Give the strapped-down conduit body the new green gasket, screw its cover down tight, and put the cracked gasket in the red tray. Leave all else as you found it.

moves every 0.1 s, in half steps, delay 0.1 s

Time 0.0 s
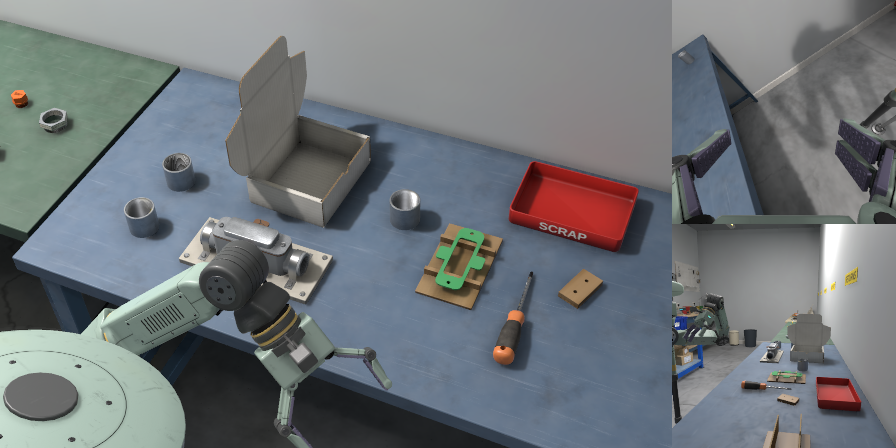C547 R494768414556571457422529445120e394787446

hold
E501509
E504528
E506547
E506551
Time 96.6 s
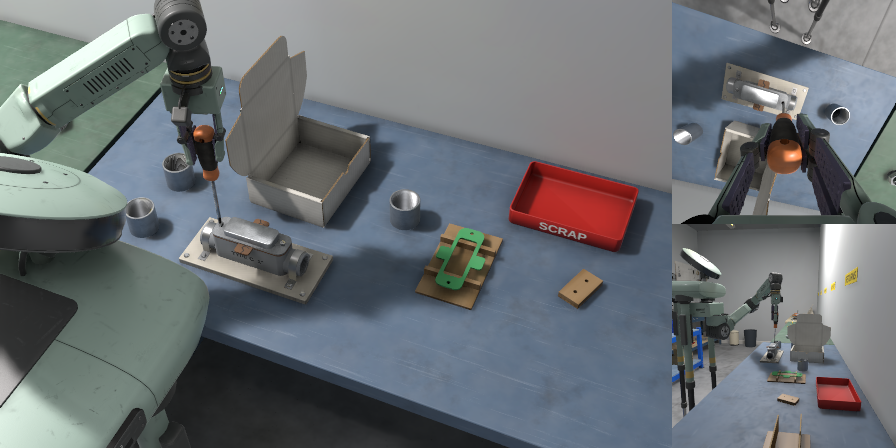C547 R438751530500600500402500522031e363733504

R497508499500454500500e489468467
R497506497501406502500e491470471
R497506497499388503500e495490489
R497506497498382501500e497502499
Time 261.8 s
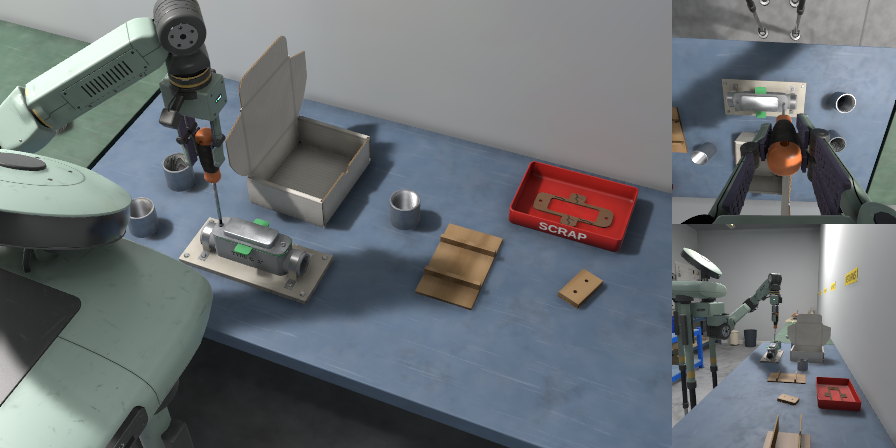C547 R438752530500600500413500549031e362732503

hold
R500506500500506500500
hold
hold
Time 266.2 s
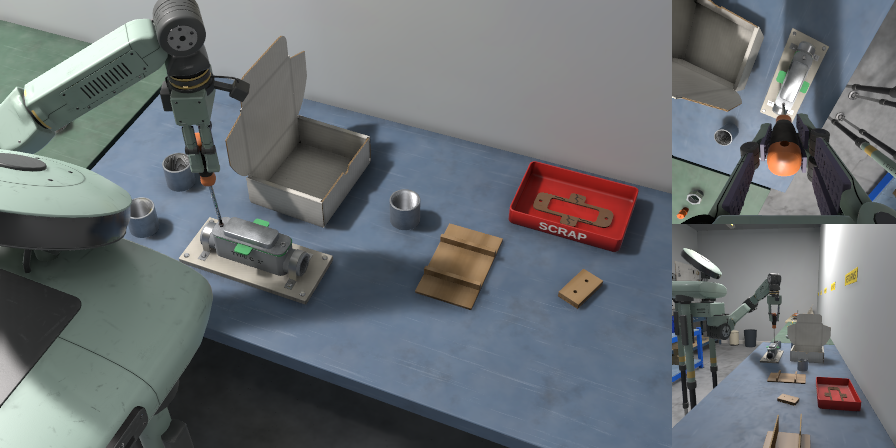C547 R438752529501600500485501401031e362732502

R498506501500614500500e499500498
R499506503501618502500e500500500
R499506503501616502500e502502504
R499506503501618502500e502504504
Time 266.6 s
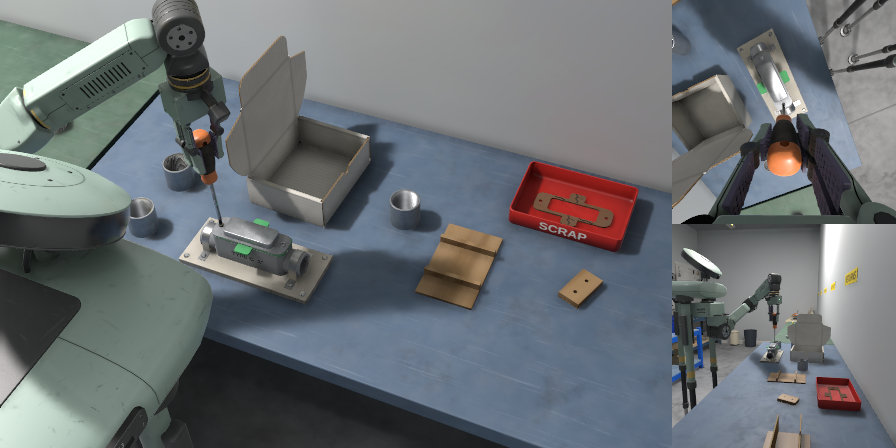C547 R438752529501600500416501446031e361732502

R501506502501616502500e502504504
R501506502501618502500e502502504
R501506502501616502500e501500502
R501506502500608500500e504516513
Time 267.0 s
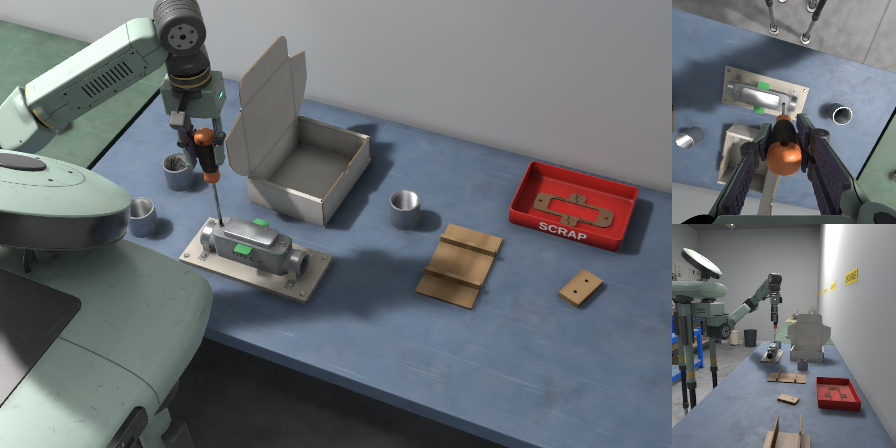C547 R438752530500600500405500530031e362732503

R501506502500566500500
R501506502500524500500
hold
hold
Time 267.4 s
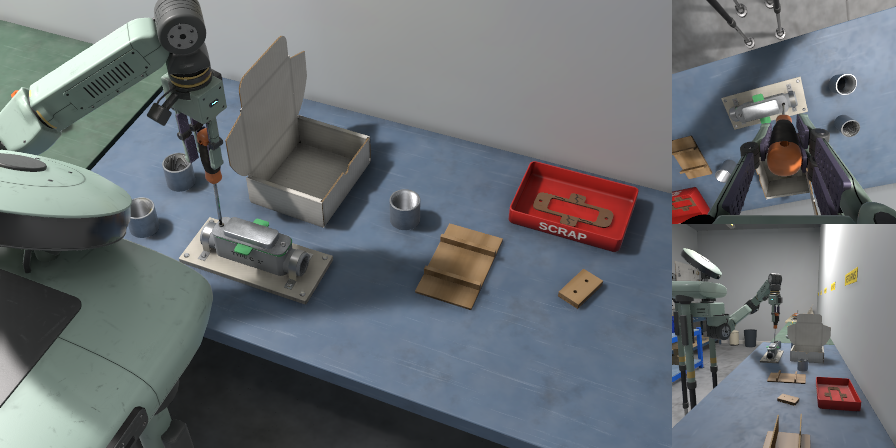C547 R438752530500600500424500565031e363735505

R500500500
R500496500501494502500e497486490
R500494500501454502500e494462469
R497496499500410500500e491458462
R499498498500392500500e495484485
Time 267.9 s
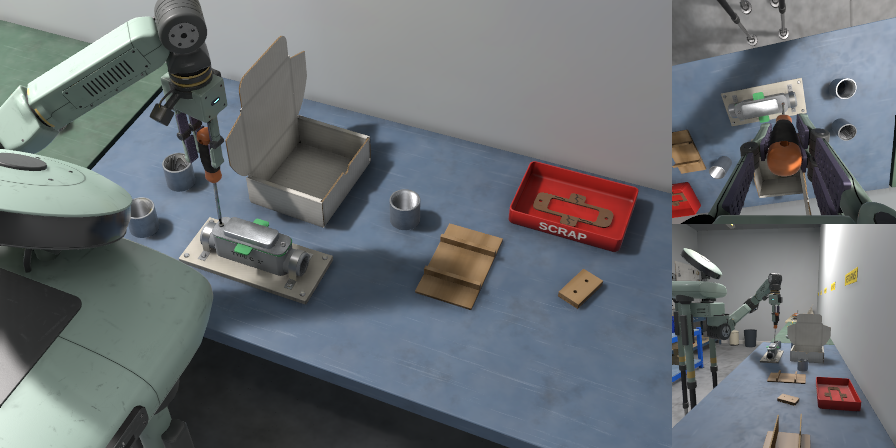C547 R438752530500600500415500552031e362731502

R500500500500386500500e500500500
R500500500500388500500e500502500
R499500498500388500500e499500498
R499500498500386500500e497500499
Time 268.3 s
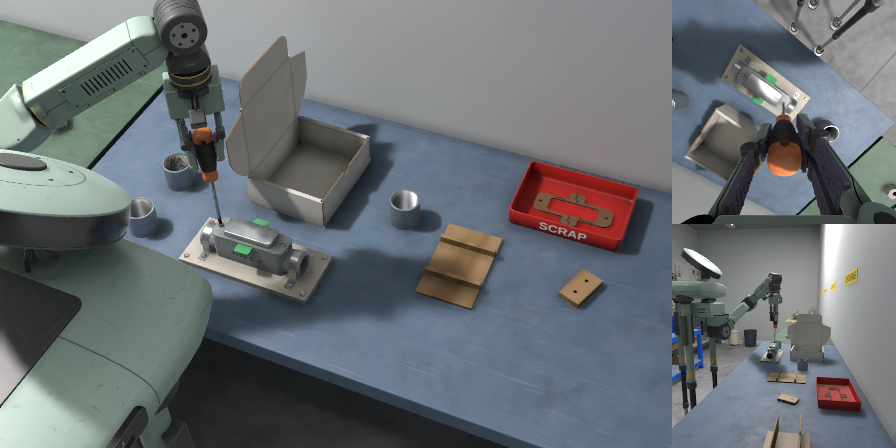C547 R438752530500600500404500471031e362729500

R499500498500388500500e499498498
R501500497500386500500e499498498
R501500497500386500500e500500500
R502500499498388501500e502498499
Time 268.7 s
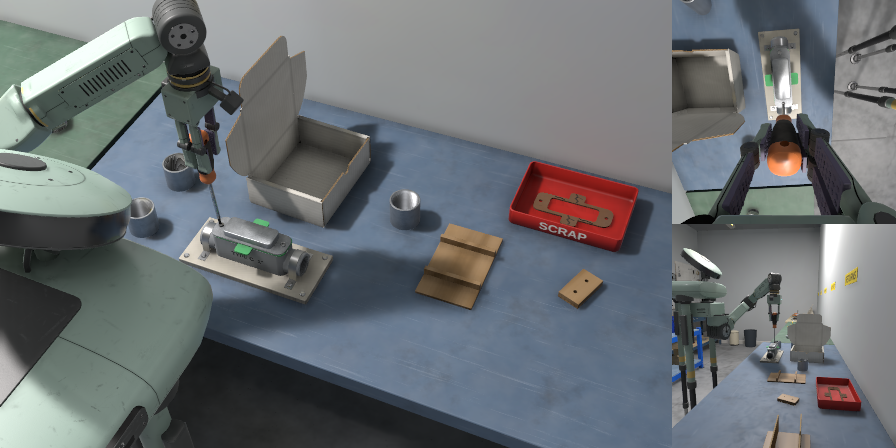C547 R438752529500600500470500405031e361729499

R502500499498386501500e502502504
R502498499500386500500e501506506
R502500499500386500500e502502504
R502500499500386500500e502498499
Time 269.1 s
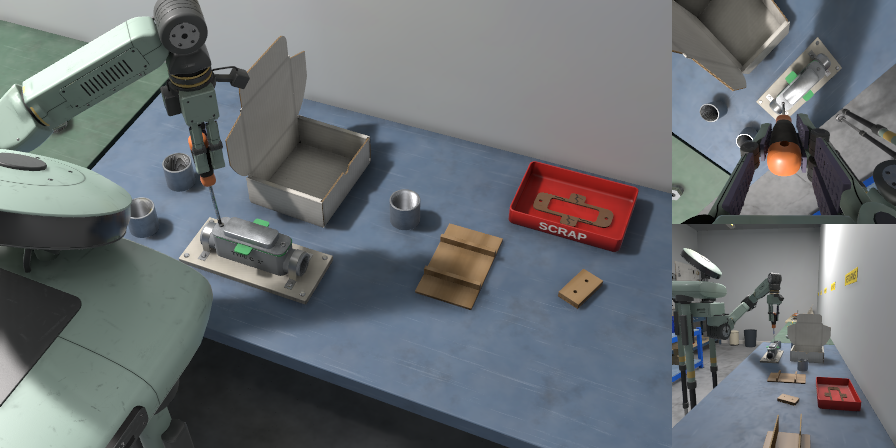C547 R438752529500600500554500416031e362729500

R501500502500388500500e502498499
R501500502500386500500e503498501
R501500502498388501500e503498501
R501498502498388501500e502496499
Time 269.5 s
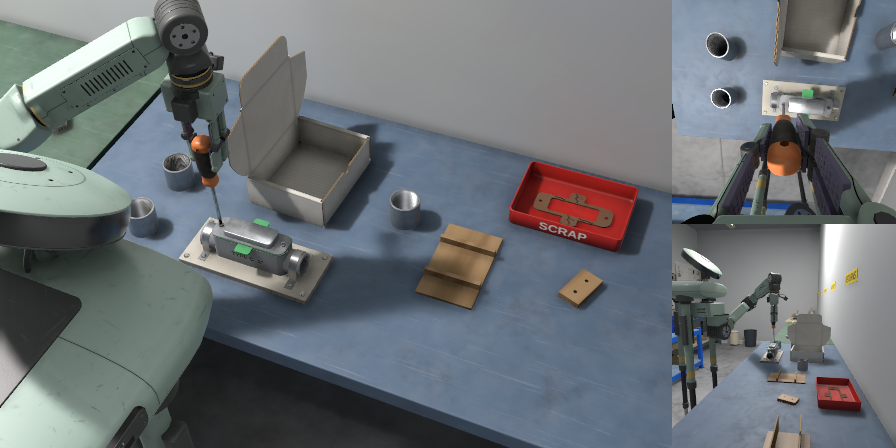C547 R439752529500600500599500486031e362729500

R501498502501386502500e500498500
R500500500501386502500e500500500
R500502500500392500500e501502502
R499504503500436500500e499506503
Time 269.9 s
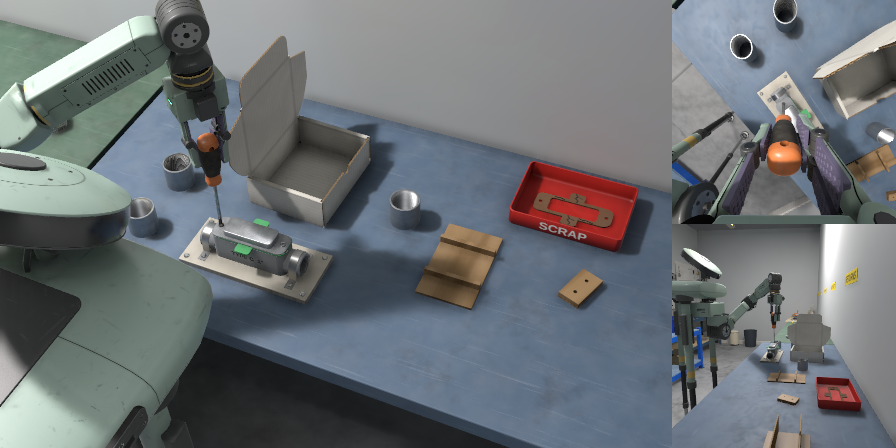C547 R439752529500600500581500558031e362728500

R500508500500488500500
R500508500500544500500
R499506498500590500500e503524521
R500506500498612501500e500510509
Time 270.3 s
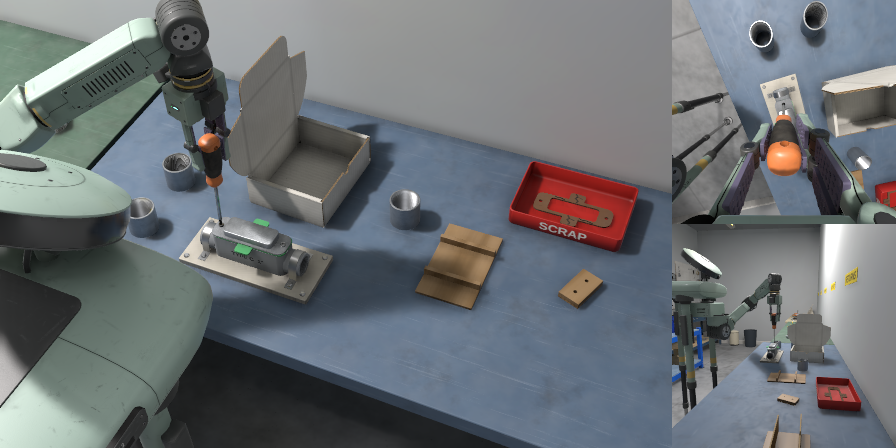C547 R439752529500600501572500569031e362731502

R499506498500616500500e497502499
R499506498500616500500e496500497
R499506498498616501500e497502499
R499506498498618501500e497496495
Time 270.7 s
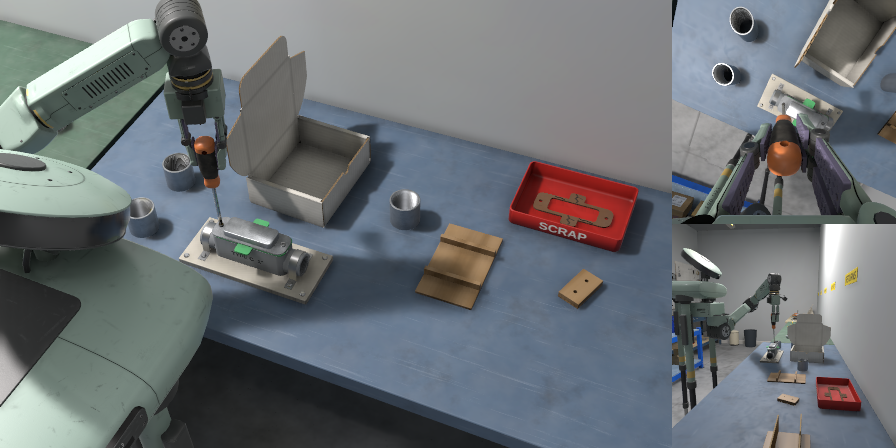C547 R439752529500600501600500492031e362732503

R497506499498614501500e497496493
R497506499498616501500e496502497
R498506501498618501500e499504503
R498506501498616501500e500504504
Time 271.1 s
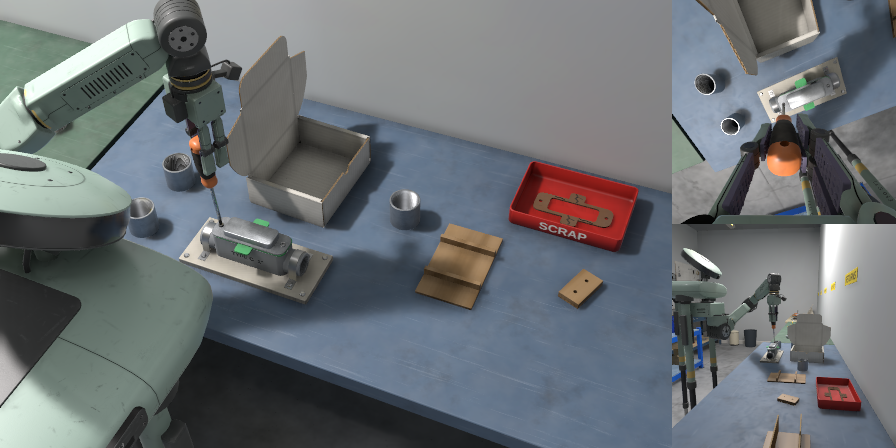C547 R438752529501600501558500418031e362732502

R498506501498618501500e499504503
R498506501500616500500e500502500
R498506501501616502500e500502500
R498506501501618502500e500500500
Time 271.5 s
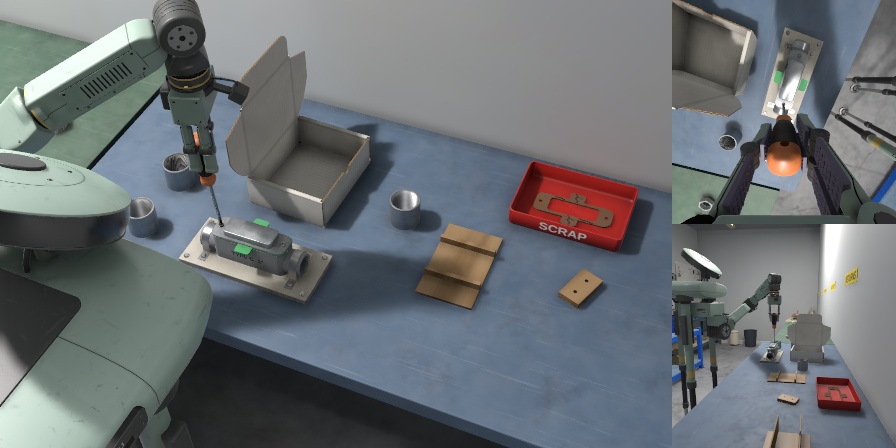C547 R438752529501600500465501406031e361732502

R499506503501614502500e500500500
R499506503500616500500e501502502
R499506503501616502500e502504504
R501506502501618502500e502502504
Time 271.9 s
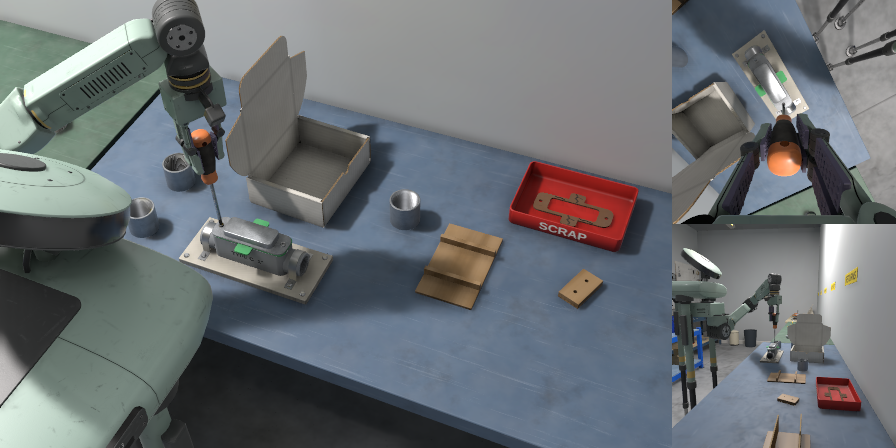C547 R438752529501600500411501455031e361732502

R501506502501616502500e502502504
R501506502500614500500e501500502
R501506502500608500500e504516513
R501506502500568500500
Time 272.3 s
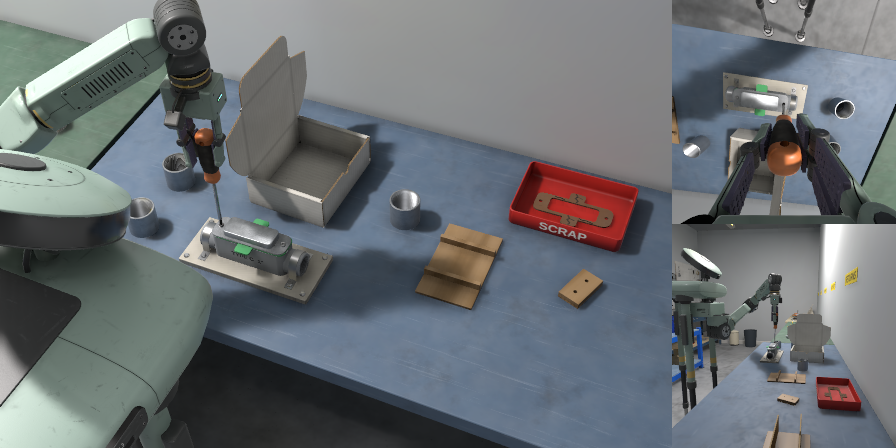C547 R438752530501600500408500540031e362733503

R501506502500528500500
hold
R500506500
hold
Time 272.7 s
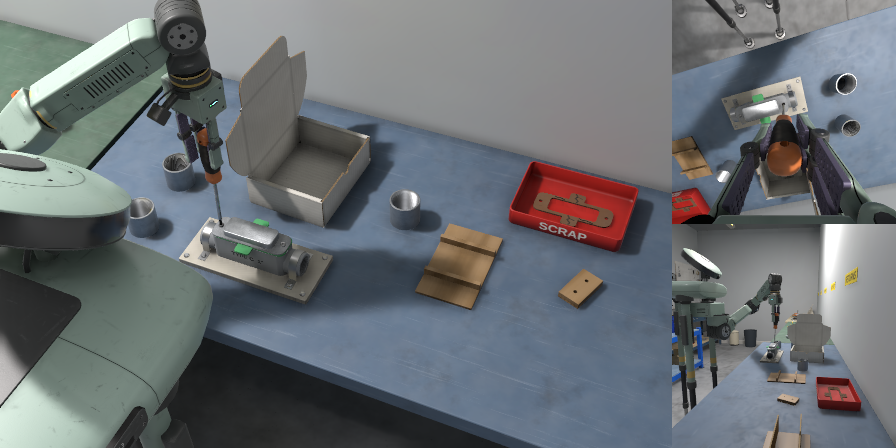C547 R438752530500600500424500565031e363735505

R500500500
R500496500501492502500e499484489
R500494500501452502500e494462469
R499496498501410502500e491456462
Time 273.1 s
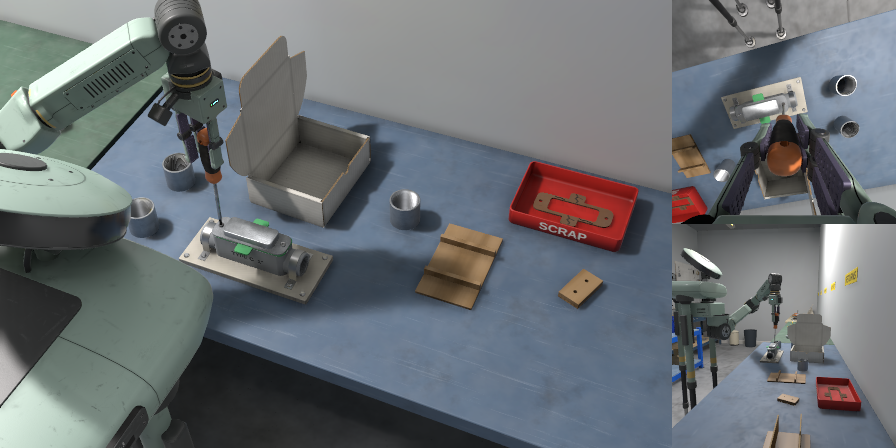C547 R438752530500600500420500560031e363734504

R499498498500390500500e495474476
R498500501500390500500e496500497
R498500501500388500500e500506504
R501500497500384500500e499504503
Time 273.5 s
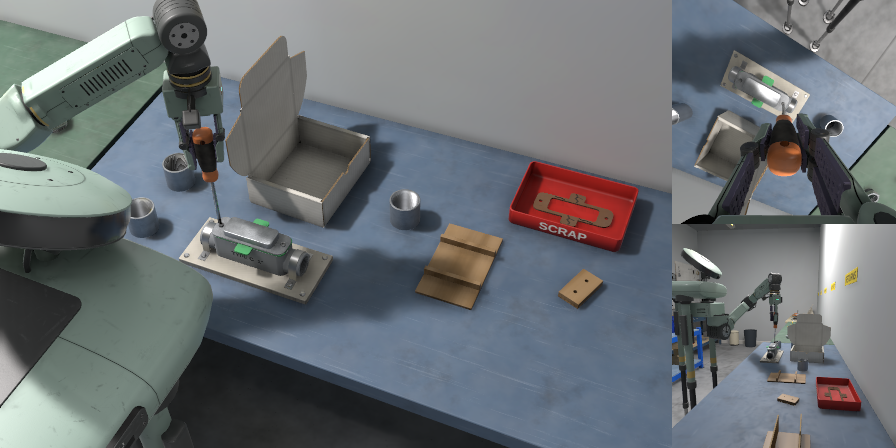C547 R438752530500600500402500482031e361729500

R501500497500386500500e500502500
R499500498500386500500e499500498
R499500498500386500500e499498498
R501500497500388500500e500498500
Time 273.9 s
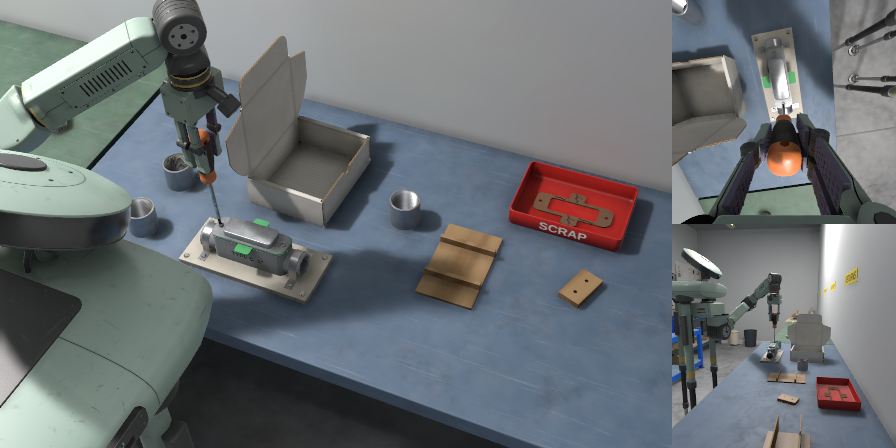C547 R438752529500600500451500413031e361729500

R502500499498388501500e502496499
R502500499498386501500e502498499
R502500499500388500500e502502504
R502498499500386500500e501506506
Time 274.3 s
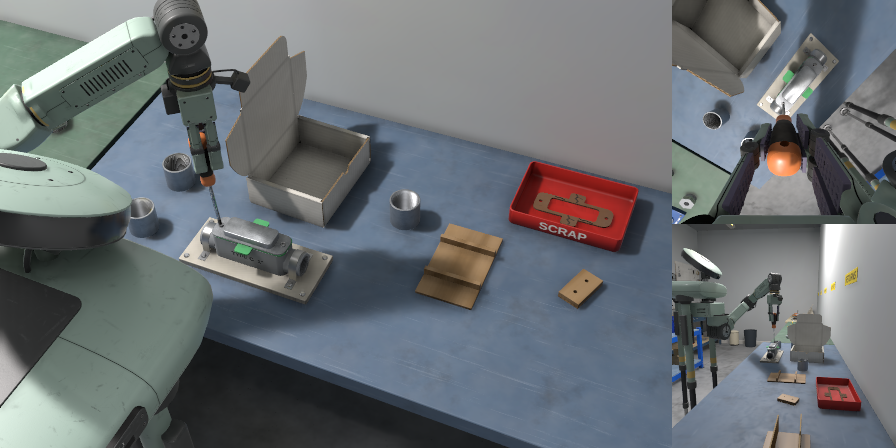C547 R438752529500600500534500406031e361728499

R502500499500386500500e502502504
R501500502500384500500e503500501
R501500502500388500500e503498501
R501500502498388501500e503498501
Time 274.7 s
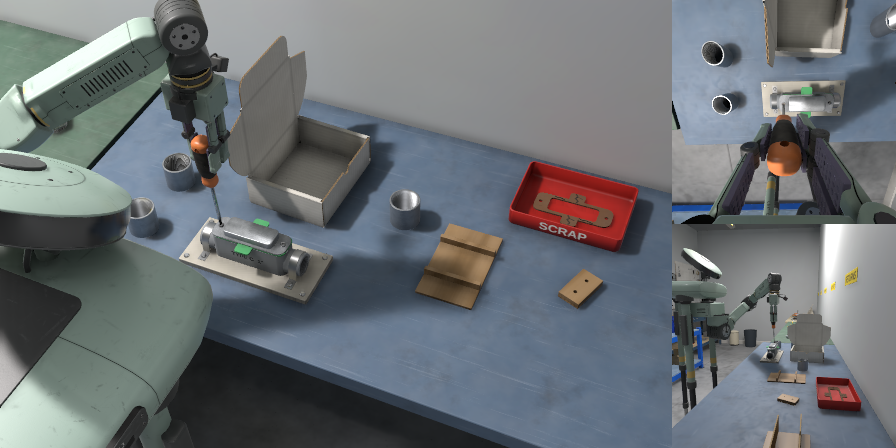C547 R439752529500600500597500475031e362729500

R501500502498386501500e502496499
R501498502501386502500e502498499
R500498500501388502500e500500500
R500500500500394500500e499502503
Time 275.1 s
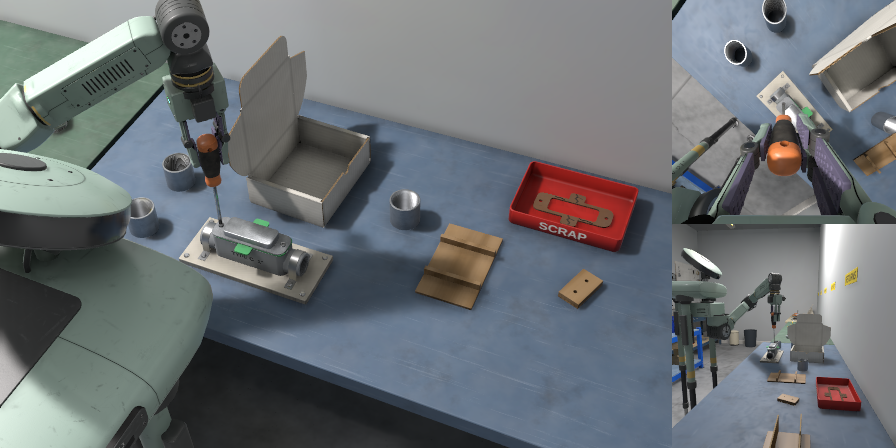C547 R439752529500600500587500549031e362728500

R499506503500434500500e497506504
R500512500500478500500
hold
R500508500
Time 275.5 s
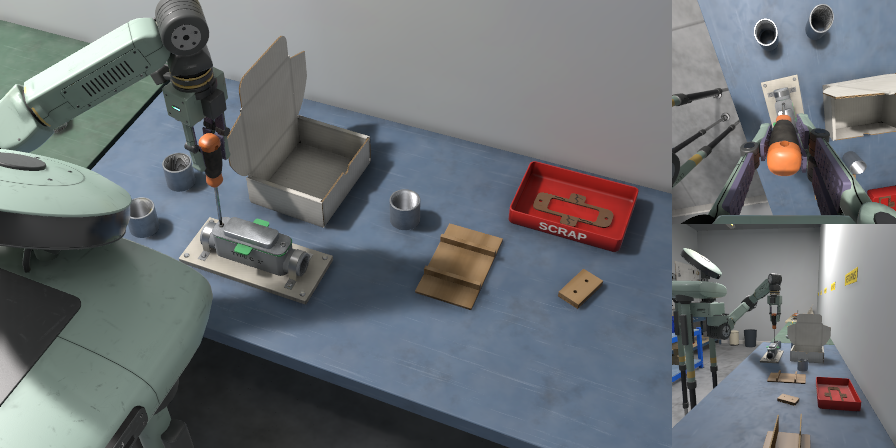C547 R439752529500600501561499579031e362729500

hold
hold
R500508500498546501500
R500508500498592501500e503526521
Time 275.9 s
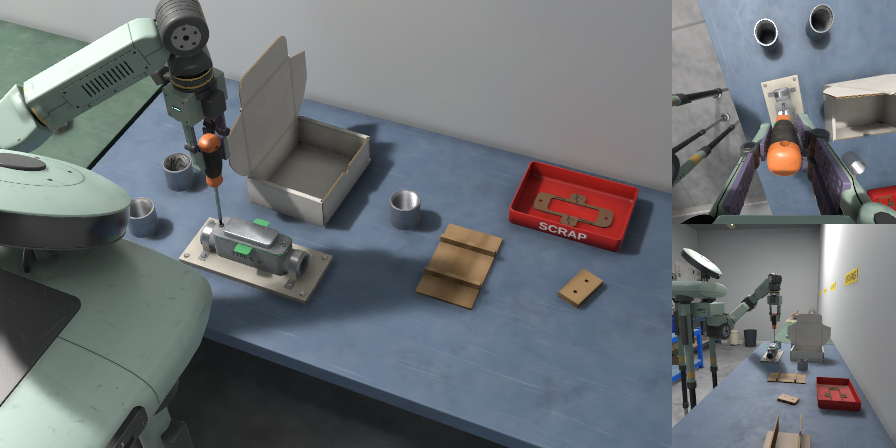C547 R439752529500600501565500576031e362729500

R500508500498608501500e498510505
R499508498500608500500e496500495
R499508498500608500500e496502497
R499508498498608501500e498510505
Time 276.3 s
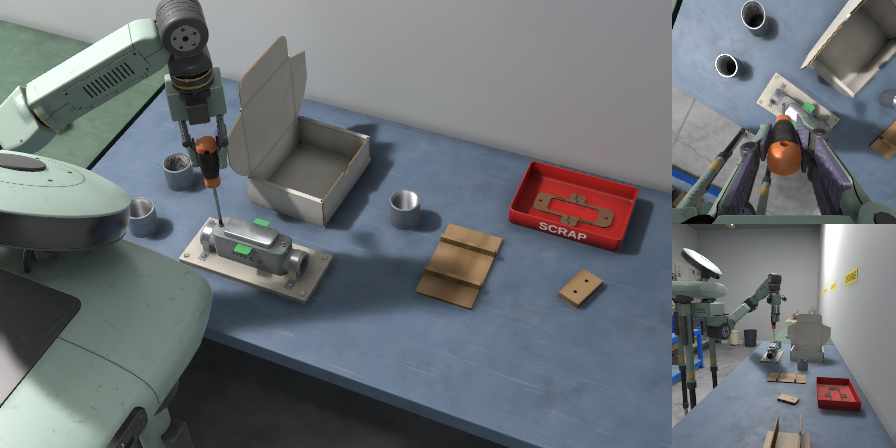C547 R439752529500600501600500507031e362732502

R499508498498610501500e497506504
R497508499498610501500e496504500
R497508499498612501500e496502497
R498508501498612501500e496500495
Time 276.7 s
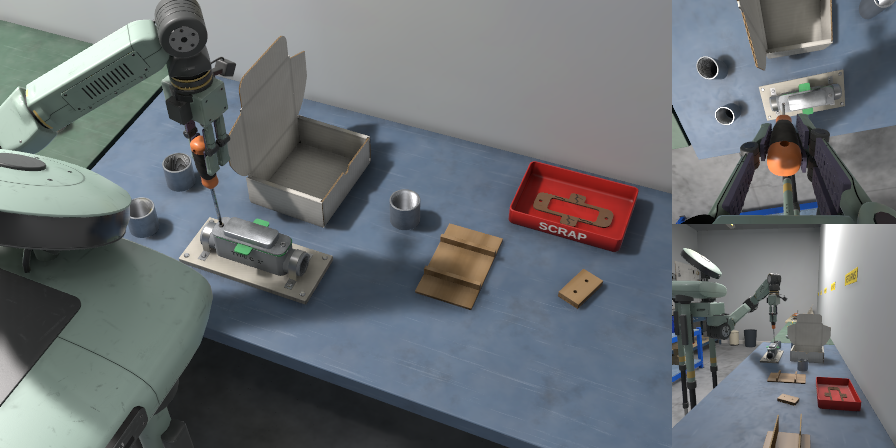C547 R439752529500600501574500432031e362732503

R498508501498612501500e497502499
R498508501498610501500e496500497
R498508501498608501500e498504501
R498508501498608501500e498502501
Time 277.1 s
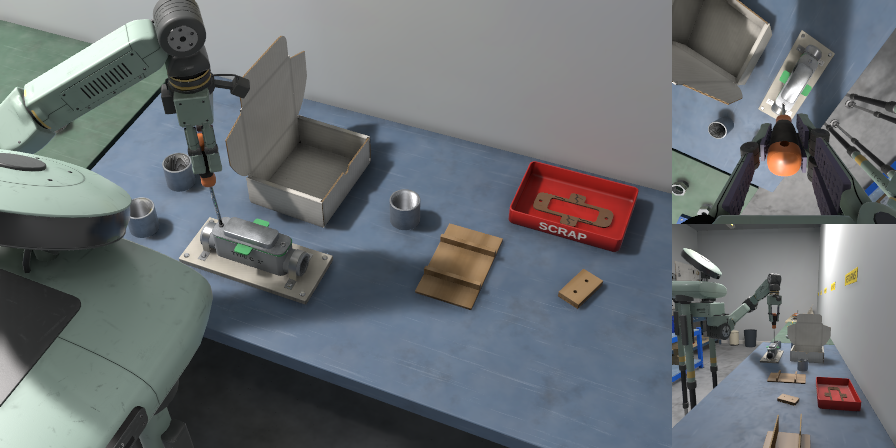C547 R438752529501600500499500400031e361732502

R498508501501610502500e498502501
R498508501501610502500e498504501
R499508503499610503500e502506504
R499508503499612503500e500500500
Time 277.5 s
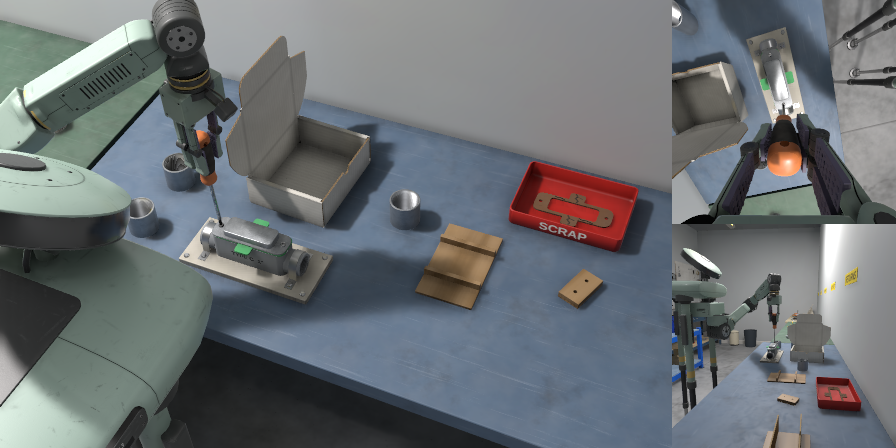C547 R438752529501600500421501439031e362732502

R499508503501612502500e499502503
R501508502501606502500e500504504
R501508502501568502500e502506504
R500508500501528502500e499506503
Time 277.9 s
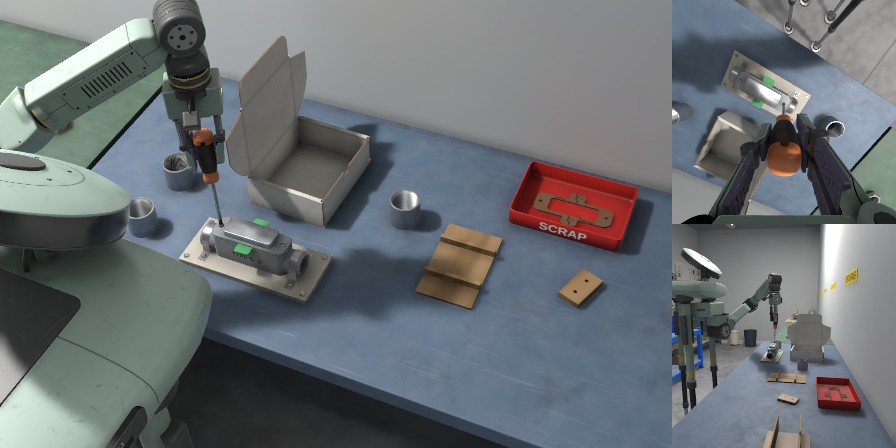C547 R438752530500600500400500498031e362732503

Re499504503
hold
R498508501498510501500
R499508503498530501500e500502500
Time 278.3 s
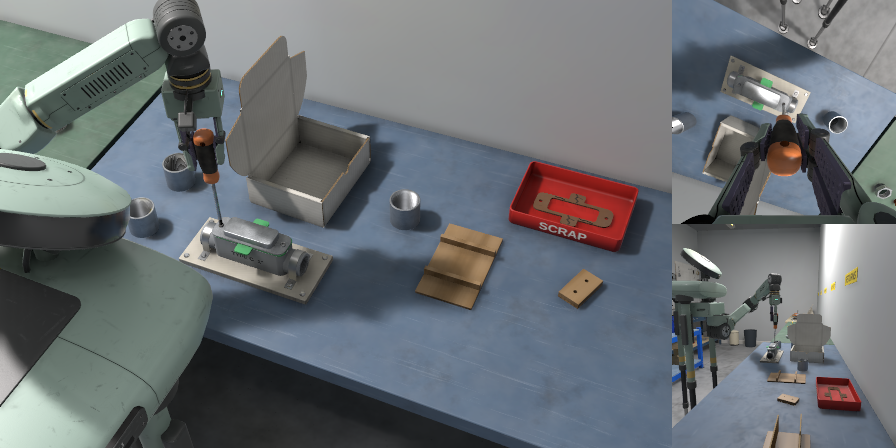C547 R438752529501600500400501503031e362732503

R501508502501548502500e499498498
R500508500501540502500
R500508500
hold
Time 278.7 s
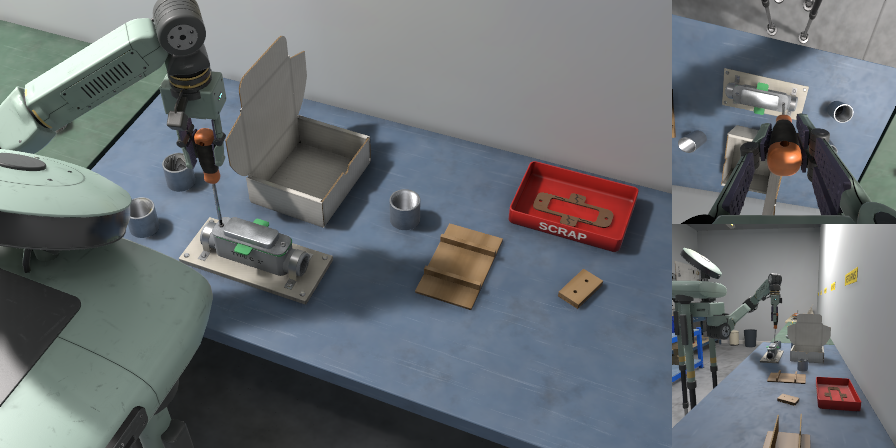C547 R438752530501600500403501524031e362732503

hold
R504484498
R511462495496500502500
R538444482492476502500
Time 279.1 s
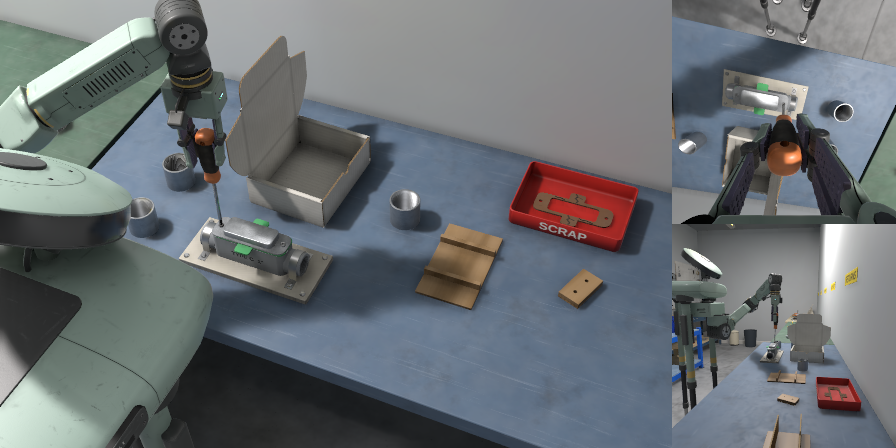C547 R439750530500600498403500524031e364730503

R567446468487450502500e562442508
R587464465482436504500e570456517
R595470461479430501500e570466522
R597474458479428497500e561480522
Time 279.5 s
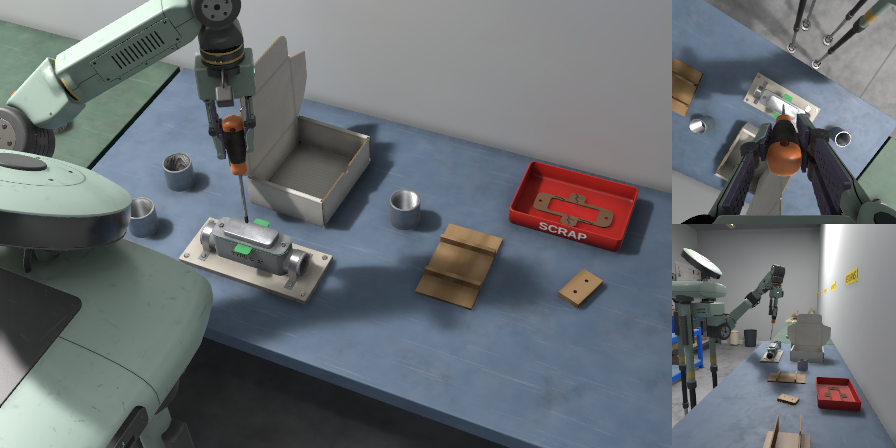C547 R454741523500599488401498486031e375721505

R601482456480424494500e551494524
R600494459479424493500e539508526
R603502460479422488500e533526535
R604510459481420484500e528544544
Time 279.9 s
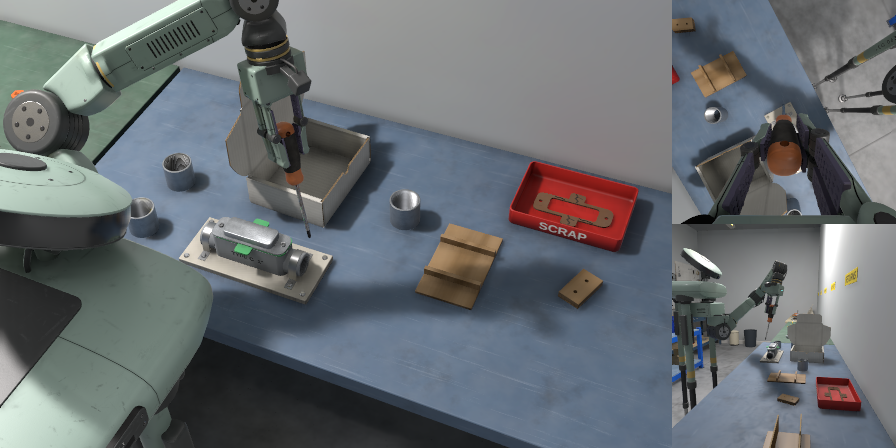C547 R476738513514596476424495435031e387719510

R604514459483422484500e527552547
R601520460486424480500e530552543
R602526462488424479500e532552540
R600532463491424477500e541546536
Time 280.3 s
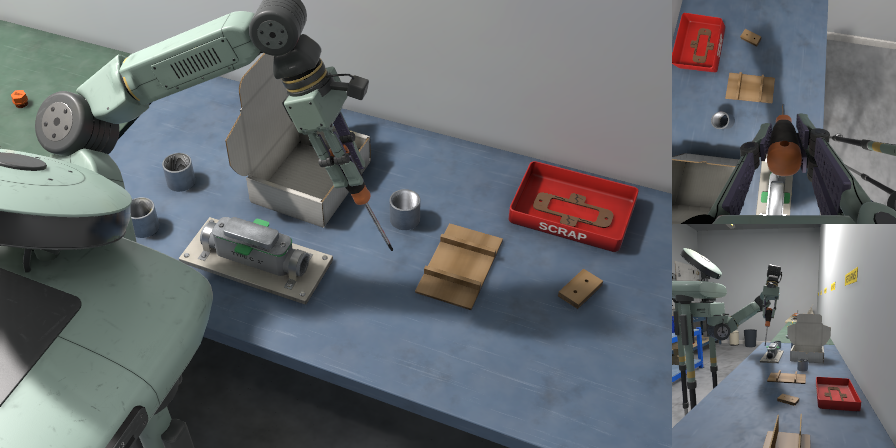C547 R502742503542589484479492402031e396730521

R596536465496426478500e552536530
R594542464498426477500e570528526
R594548464500428478500e590522521
R588552467505432478500e609512510
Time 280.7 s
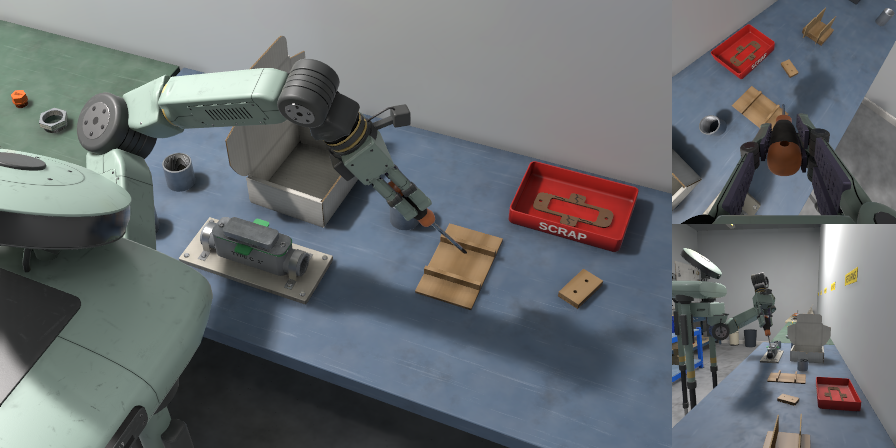C547 R523751495557581511533489406031e412736527

R586556467507434481500e628506498
R583560469509434482500e649510486
R581566470509436482500e655508468
R578568469512438483500e648492447
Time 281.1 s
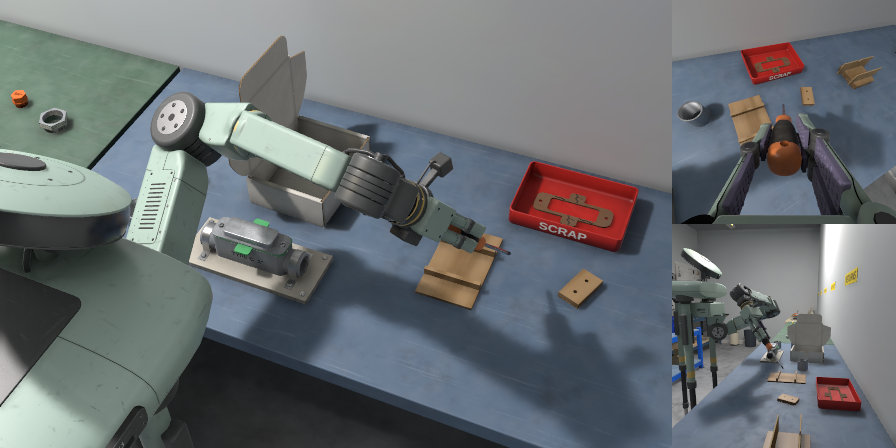C547 R541765489554572543572486432031e443737523

R570566471513442485500
R555562476512454488500
R539558484507468492500
R521560488503482496500
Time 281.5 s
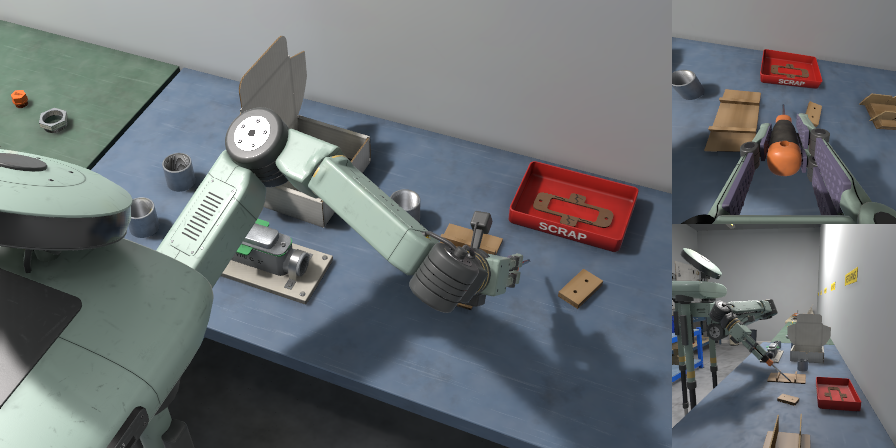C547 R553777484541564564590484459031e464736512

R506556488e523510487
R498554481e515508490
R497552475
R500554473498500501500
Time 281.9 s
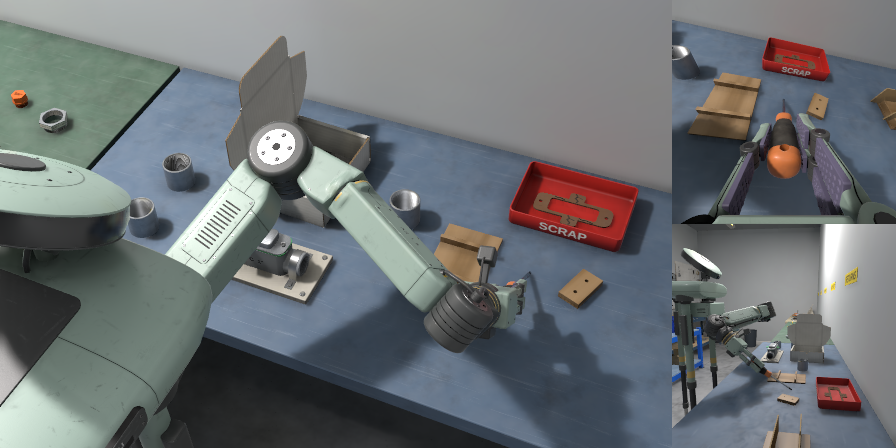C547 R554789480539563567591483463031e472739508

R502554477
R501546484
R501538488
R503532492
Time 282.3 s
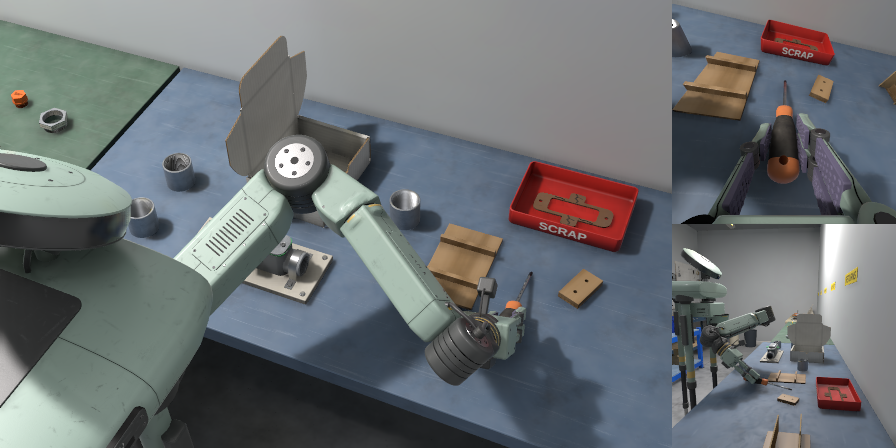C547 R554799476539562568591483463031e477744506

R504528494496502502500
R503516496
hold
R500500500
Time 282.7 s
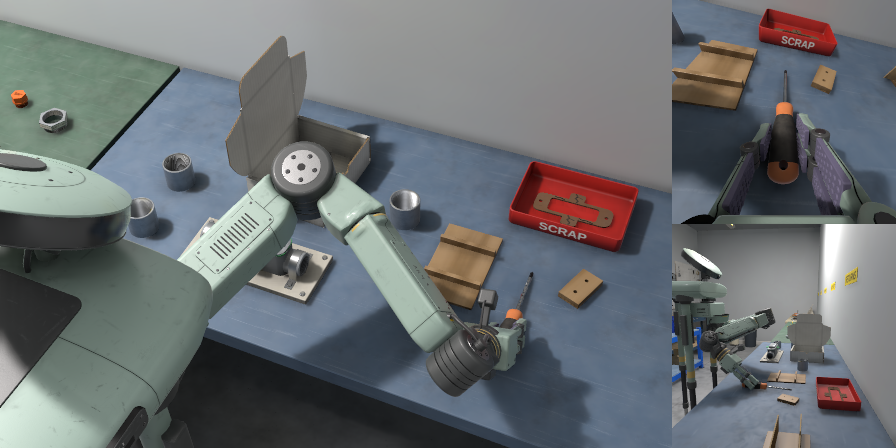C547 R555804475539563567591483463031e479747505

hold
R500502500500500500519
hold
hold
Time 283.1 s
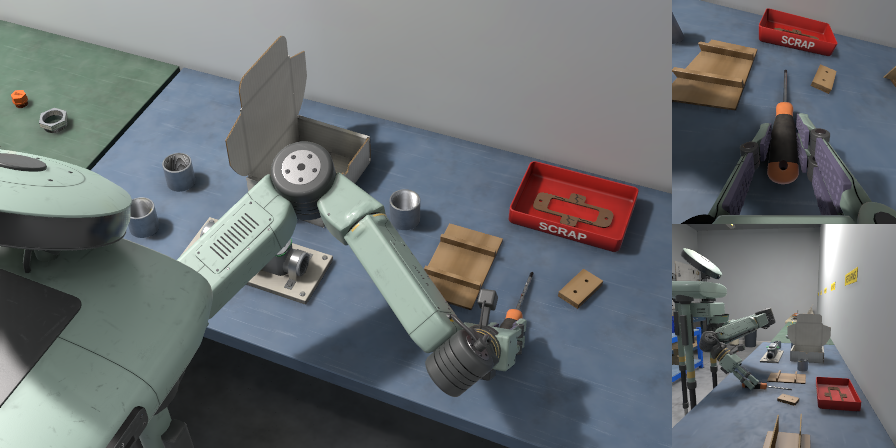C547 R555804475539563567591483463036e479747505

hold
hold
hold
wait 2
R500480500
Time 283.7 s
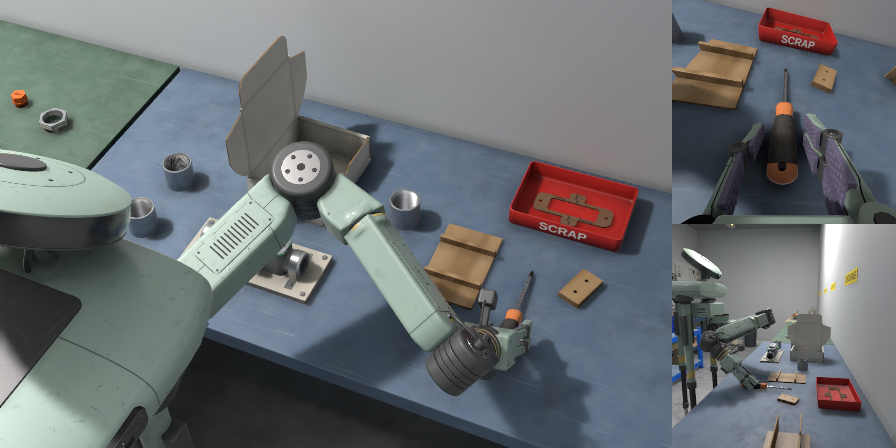C547 R555804475539563567591483463050e479747505

R500460500
R498446496
R496442491500498500530
R491438477
